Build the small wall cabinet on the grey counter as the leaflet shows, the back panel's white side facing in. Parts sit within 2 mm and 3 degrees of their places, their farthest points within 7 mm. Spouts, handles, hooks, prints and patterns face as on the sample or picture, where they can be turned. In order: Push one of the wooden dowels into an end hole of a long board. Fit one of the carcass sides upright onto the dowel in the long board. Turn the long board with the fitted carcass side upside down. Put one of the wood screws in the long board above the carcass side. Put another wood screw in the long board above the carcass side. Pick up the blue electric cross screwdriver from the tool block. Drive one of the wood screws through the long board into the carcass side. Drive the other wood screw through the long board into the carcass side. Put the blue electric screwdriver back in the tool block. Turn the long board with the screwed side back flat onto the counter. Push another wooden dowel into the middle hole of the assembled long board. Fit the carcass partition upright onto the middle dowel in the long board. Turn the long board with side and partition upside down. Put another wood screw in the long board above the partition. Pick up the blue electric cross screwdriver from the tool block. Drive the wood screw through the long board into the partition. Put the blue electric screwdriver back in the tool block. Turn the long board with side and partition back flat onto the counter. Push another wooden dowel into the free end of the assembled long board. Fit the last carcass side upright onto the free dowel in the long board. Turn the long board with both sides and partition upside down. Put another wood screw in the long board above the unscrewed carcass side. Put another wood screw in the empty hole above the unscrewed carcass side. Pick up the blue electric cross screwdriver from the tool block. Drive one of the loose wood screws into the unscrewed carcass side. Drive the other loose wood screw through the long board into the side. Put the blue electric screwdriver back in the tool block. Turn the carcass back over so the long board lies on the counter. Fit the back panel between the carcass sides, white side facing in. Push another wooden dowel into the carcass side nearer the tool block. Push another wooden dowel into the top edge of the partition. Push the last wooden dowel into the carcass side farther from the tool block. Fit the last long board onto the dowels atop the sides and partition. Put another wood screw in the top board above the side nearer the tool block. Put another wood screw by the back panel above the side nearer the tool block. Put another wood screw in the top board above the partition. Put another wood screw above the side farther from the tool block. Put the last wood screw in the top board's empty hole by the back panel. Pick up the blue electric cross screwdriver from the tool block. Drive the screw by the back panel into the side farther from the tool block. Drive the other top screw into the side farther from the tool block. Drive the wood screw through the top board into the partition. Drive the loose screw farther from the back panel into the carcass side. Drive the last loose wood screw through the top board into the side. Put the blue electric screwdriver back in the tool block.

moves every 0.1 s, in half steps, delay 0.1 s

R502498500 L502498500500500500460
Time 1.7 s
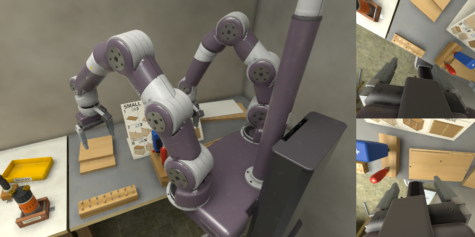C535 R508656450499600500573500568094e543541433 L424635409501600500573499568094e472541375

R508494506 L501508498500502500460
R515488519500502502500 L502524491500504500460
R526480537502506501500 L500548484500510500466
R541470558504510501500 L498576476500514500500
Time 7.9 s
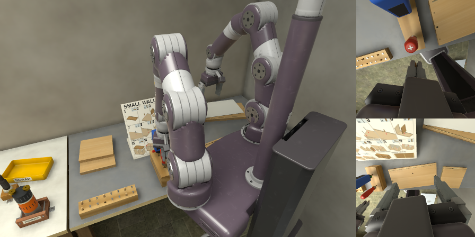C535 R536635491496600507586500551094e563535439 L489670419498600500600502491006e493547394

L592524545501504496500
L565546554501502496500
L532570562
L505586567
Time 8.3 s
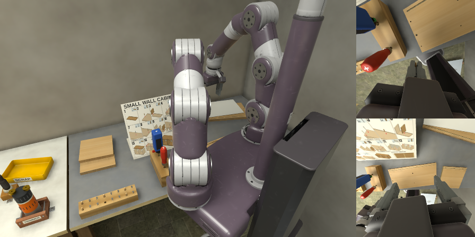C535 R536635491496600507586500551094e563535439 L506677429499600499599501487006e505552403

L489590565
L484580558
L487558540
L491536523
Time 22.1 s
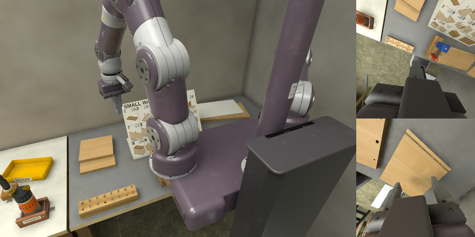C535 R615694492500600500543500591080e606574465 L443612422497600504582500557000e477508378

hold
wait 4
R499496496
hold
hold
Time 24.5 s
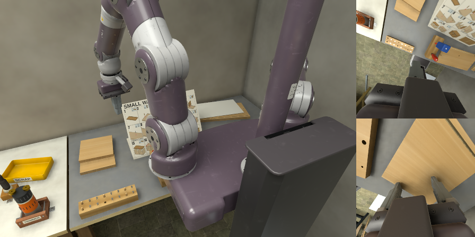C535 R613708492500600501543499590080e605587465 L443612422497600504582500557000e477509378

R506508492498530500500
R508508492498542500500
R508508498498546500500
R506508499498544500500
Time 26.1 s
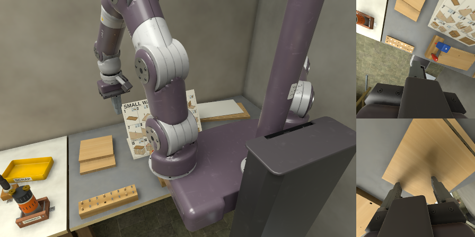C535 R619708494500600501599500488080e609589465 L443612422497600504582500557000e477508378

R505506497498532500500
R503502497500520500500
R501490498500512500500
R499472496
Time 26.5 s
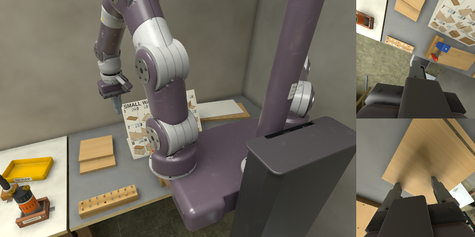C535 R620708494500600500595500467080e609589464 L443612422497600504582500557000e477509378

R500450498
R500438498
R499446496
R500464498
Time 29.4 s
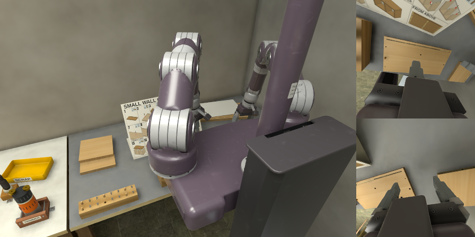C535 R585688505484599502593514535090e590573468 L523673471515598515583479551000e508556428

L584560553506502492500
L573552545506502492500
L553538532507500494500
L534522520505500497500
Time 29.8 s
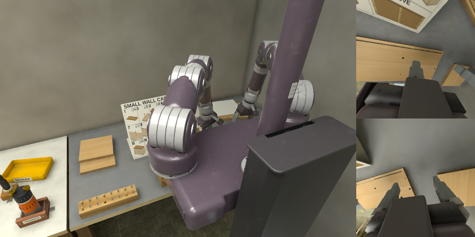C535 R585688505484599502593514535090e590573468 L541687482520597517583474550000e517576431

L517510510
hold
hold
hold
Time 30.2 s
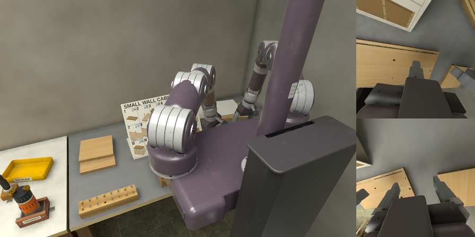C535 R585688505484599502593514535090e590573468 L546691485521596519583472549000e519582431

B500497500
B500489500
L501498498 B499477500
L506500499500500500500 B499466500
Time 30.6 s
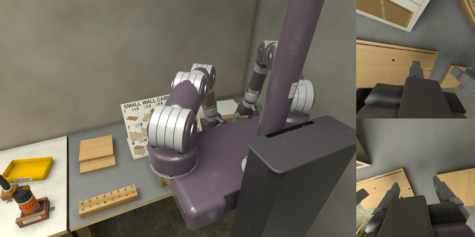C535 R586688506485599502593514535090e592573469 L547690485521596519582472549000e521582432

L508500500 B499457500
B499449500
B498444501
B498443501
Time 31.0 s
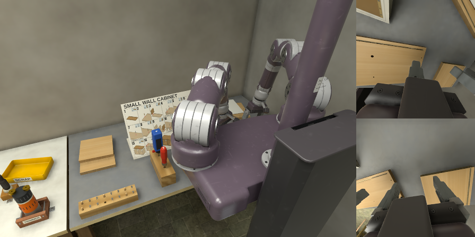C535 R604688513484599502593514535090e609573475 L565691492522596519582472549000e538582438

B499445500
B499449500
B499456500
B499465500
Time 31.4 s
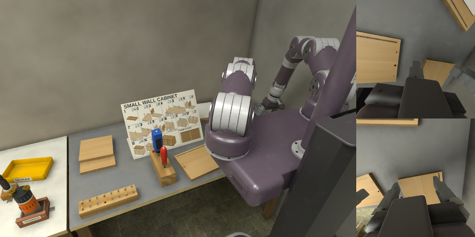C535 R626688522484599502593514535090e631573484 L587691501521596519582472549000e560582447

L495496495 B499476500
B499488500
hold
hold
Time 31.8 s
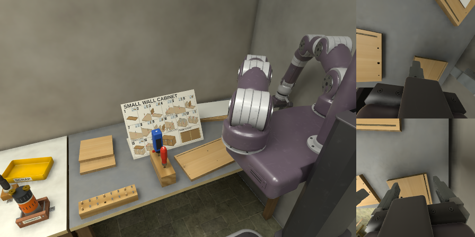C535 R637689526484599501593515535090e641572488 L598691505521596519582472549000e570581451

hold
hold
hold
hold
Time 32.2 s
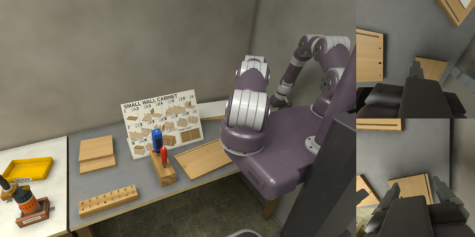C535 R636688525484599502593514535090e641573488 L597690505522596519582472549000e570582451

hold
hold
R499496496
R503498495 L500498498
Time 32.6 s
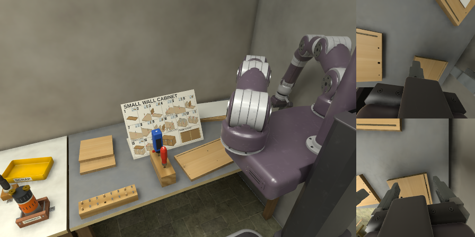C535 R636688525484599502593514535090e641573488 L597691505521596519582472549000e570582451

R503498495500502500500 L501498498500502500500
R503496495
R501496496
hold
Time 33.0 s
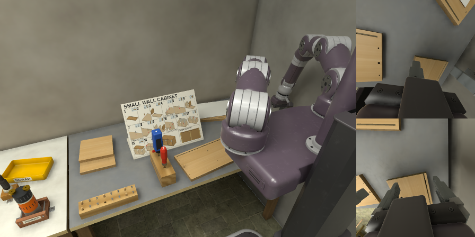C535 R637688525484599502593514534090e642572488 L598691505521596519583472549000e570582451

hold
hold
hold
R498510499 L501512496
R497524497 L503528495
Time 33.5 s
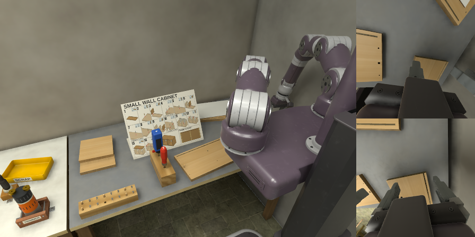C535 R637688525484599502593514534090e642572488 L598691505522596519583472549000e570582451

R497540497 L505546495
R495554497 L507560494
R493558496 L507564494
R493552496 L507558494
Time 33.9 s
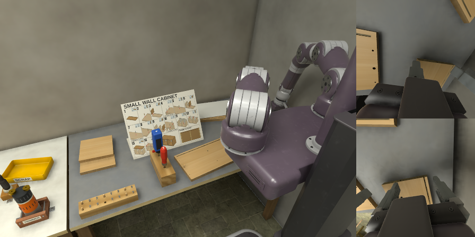C535 R636699525484599501593514534090e641581489 L599702504521596518583472549000e571592450

R492544494 L509548496
R490532492502498501500 L510536499
R485518491 L511520503
R485508489 L514508505
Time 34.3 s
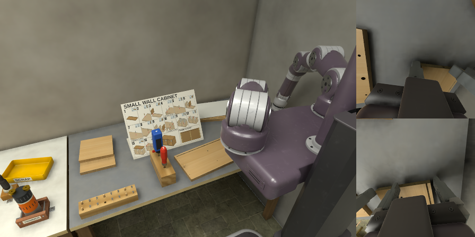C535 R634708524483599501592515535090e641591488 L601712504521596518583472549000e571606447

R485500491 L513500503
R487498489 L511498501
hold
L509500504503498497500
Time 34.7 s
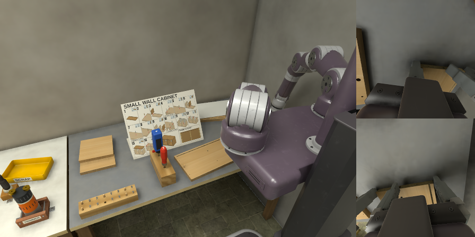C535 R633708524485599503593513536092e639591488 L602713505521596518583473549000e572611446

R489500488497502503500
hold
hold
R485490489495502505500 L503490505
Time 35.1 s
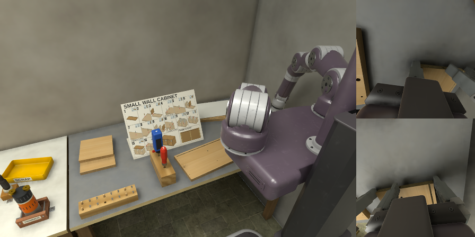C535 R633708524485599504593512536092e639591488 L603713505521596518583473549000e572611446

R479476491494502508500 L498476507
R473458490494500510500 L490456509
R467444490495500512500 L484438508
R464436488493500512500 L481430505506500499500
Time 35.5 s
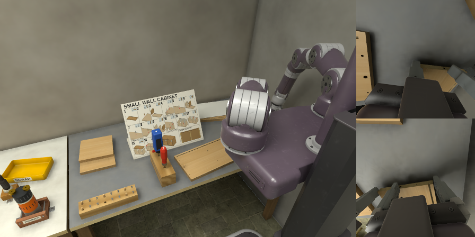C535 R630702525482598503592516536092e638587489 L600708505521596518583473549000e571604448

R463434485491500513500 L480428501
R466434480491500515500 L483430496
R469434477491502515500 L486430493
R476436471491502513500 L491432490501498496500
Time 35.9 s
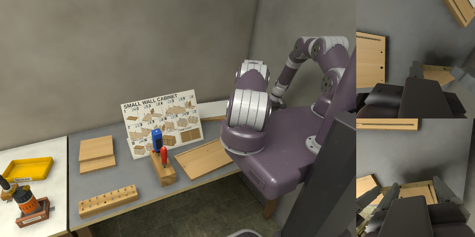C535 R625688524476597500591523536091e637575488 L594695504520596519583473548000e569586451

R481434466492500510500 L498430484
R492442459492500508500 L510438475499500496500
R502450450491500504500 L520444466497500495500
R511460444490502502500 L529454460497500495500
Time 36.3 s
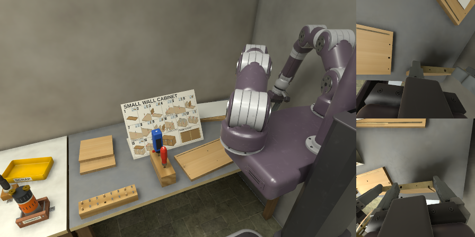C535 R624676518473596497590527535091e637562485 L593682498520596518583473549000e568571450

R513470439488502503500 L532464455497500495500
R513478439 L532472455496500493500
R512482441490500502500 L529476460
R509486446490500502500 L526480463499500494500
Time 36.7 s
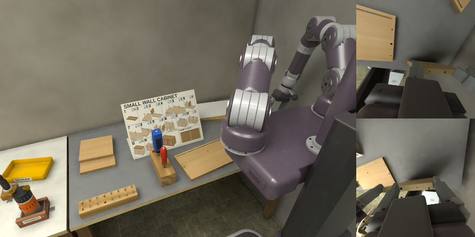C535 R629670508474596494590527534091e640554481 L598676488522596515583473550000e571562446

R506488451490502502500 L525484467497498495500
R506490457 L522486474
R505494462492502502500 L521488478499500494500
R500498467 L519490485
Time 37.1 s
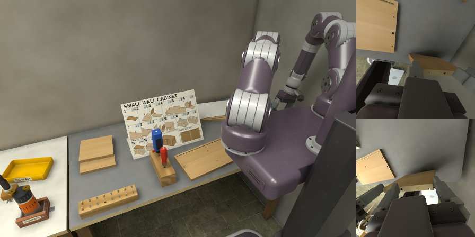C535 R632668500475596491590527534091e642550478 L601674480523597512582474551000e574558442

R498504474 L514496490
R495508481 L510500498
R492510484 L509504502
R490508486 L507506504
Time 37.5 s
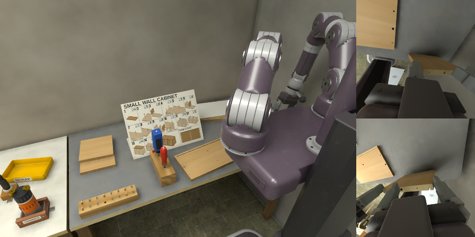C535 R633669498475596490590527534091e643550478 L603675478524596511582473551000e574558441

R490508486
L504506501
hold
hold
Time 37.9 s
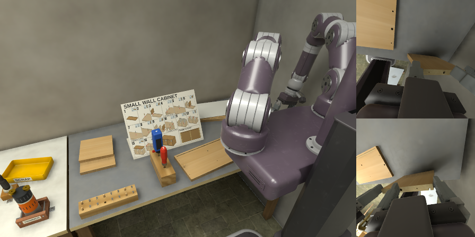C535 R633669498476597490591526534091e643550478 L603675478525596512582473551000e574558441

R491504482 L507506496
R492504477 L509506494
R495504472 L511506487
R496504468 L513506484
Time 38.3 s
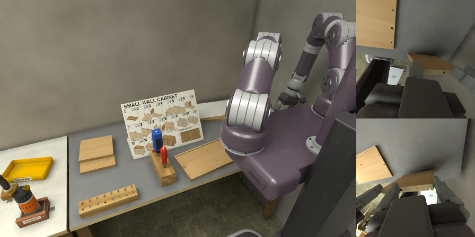C535 R634669497477597490591525534091e643550478 L603675477525596512582472551000e574558441

R496504466 L514506482
R496506466 L514508482
R496506466 L514508482
R496506466 L514506482
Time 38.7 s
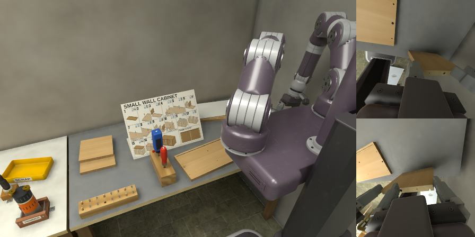C535 R636669494477597491591525534092e644549476 L605675474525596512582472551000e576558438

R492504469 L511506487
R490504476 L509506494
R487504481 L505506497
hold
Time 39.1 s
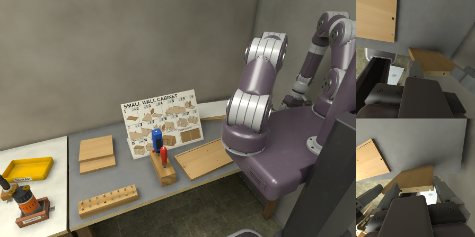C535 R637670491477597490591525534092e646549475 L606675471525596512582473551000e577557437

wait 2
R488504485
hold
R490502486 L502502501
R493500487 L500500500
R498496492 L495498497
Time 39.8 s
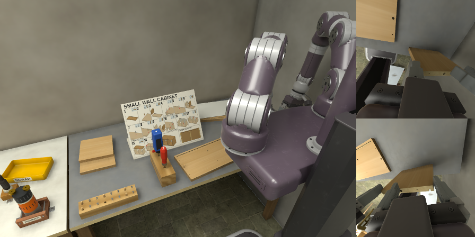C535 R637670491477597490591525534091e646549475 L606675471525596511582473551000e577557436

R503492495 L488494495
R513488503497502505500 L481488490
R523486509 L473486484
R522488507 L476488485
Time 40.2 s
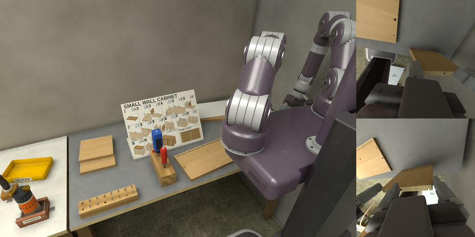C535 R638668491474596488590528533090e648548475 L604674470525596512582472551000e575556435

R516490504 L483492488
R507494502 L490496492
hold
hold
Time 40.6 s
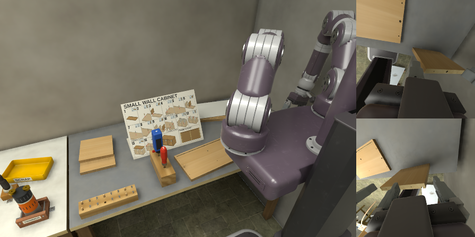C535 R642667492473596488590529532090e651548475 L600672468525596512581472551000e572554433

R499498496
L499498496
hold
R500496498 L497494497
R500490498 L497486497
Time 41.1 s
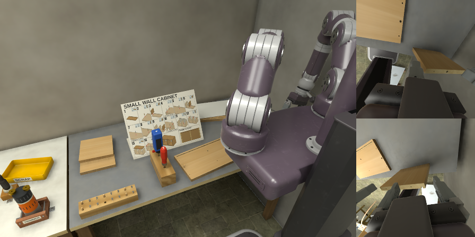C535 R642666492473596488590529532090e651548475 L600672468525596512581472551000e572554433

R500480498 L493472496
R502472500 L486460493498500500500
R504466499 L468450489499500502500
R504466499 L445448485499498504500
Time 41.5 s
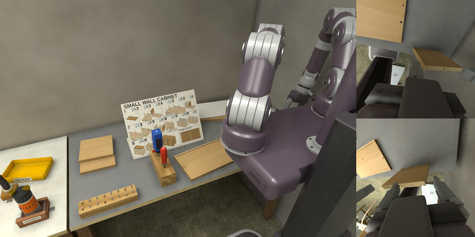C535 R643663493473596488590529532090e650545473 L599667468525596512582472551000e571549433

R502470500 L417448482497498505500
R500478500 L395452477496498507500
R500486500 L381456476494498510500
L378458475494498510500
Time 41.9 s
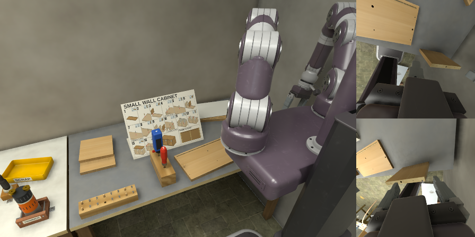C535 R643657493473596488590529532090e650540471 L582655465522597511582476552000e561537429

L375460472494498510500
R499498496 L377464469494498510500
L376468465494498510500
L373472464495498512500
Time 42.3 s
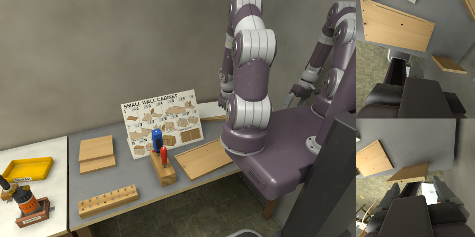C535 R643656493473596488590529532090e650540471 L556647460516598508582482554000e546527425

L373474462495498512500
R500498498 L372476460495498512500
L372478458495498512500
L372480458495498512500
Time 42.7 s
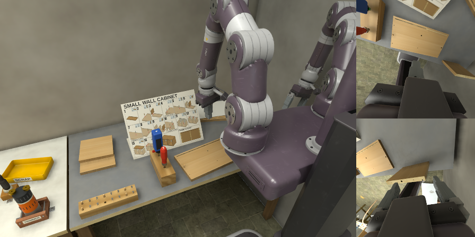C535 R643656493473596488590529532090e650540471 L529641453510599505582489556000e532522419

L378480457492498510500
L389482460494498510500
L411486467496498509500
L438490476496498507500
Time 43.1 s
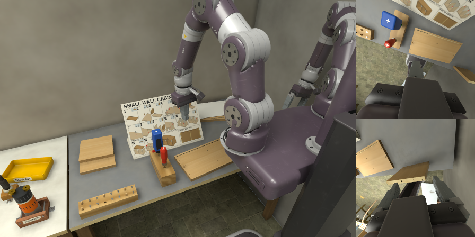C535 R643656493473596488590529532090e650540471 L503636445504600502582496557000e521520412

L466494486
L486498493
hold
L500498498500500502500
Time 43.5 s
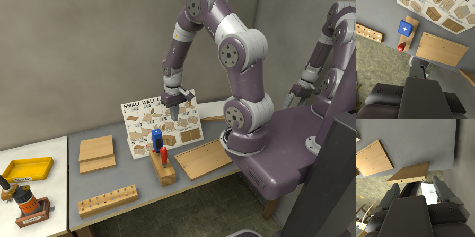C535 R643656493473596488590529532090e650540471 L494635442501600500582499558000e518520411

hold
hold
hold
B499500500
B498501500
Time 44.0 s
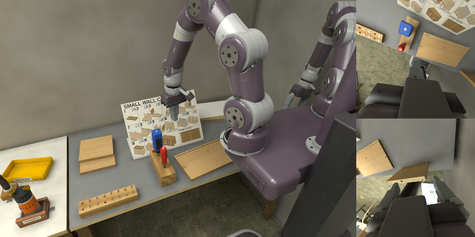C535 R643656493473596488590529532090e650540471 L494635442500600500582500558000e518520411

B497501500
B496501500
B495502500
B494502500
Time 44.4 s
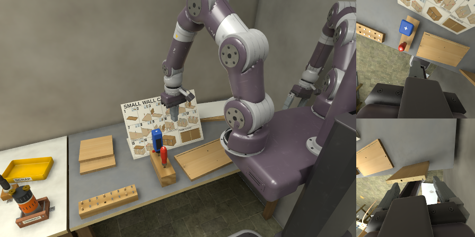C535 R644656492473596488590529532090e650540469 L494635441500600500582500558000e518520409

B494502500
B493502500
B492503500
B492503500
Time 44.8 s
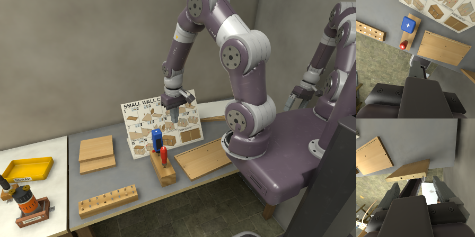C535 R644656489473596488590529532090e651540467 L494635438500600500582500558000e519520406

B492503500
B491503500
B490503500
B490503500
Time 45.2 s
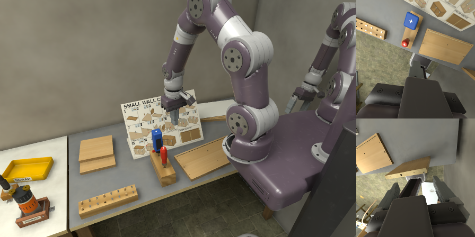C535 R644656485473596488590529532090e651540463 L495635434500600500582500558000e519520403

B490504500
B490504500
B490504500
B490503500
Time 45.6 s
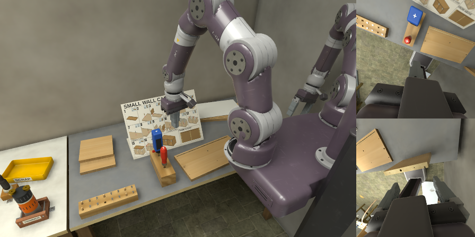C535 R644656480473596488590529532090e651540458 L495635430500600500582500558000e519520398

B490503500
B490503500
B491503500
B492503500
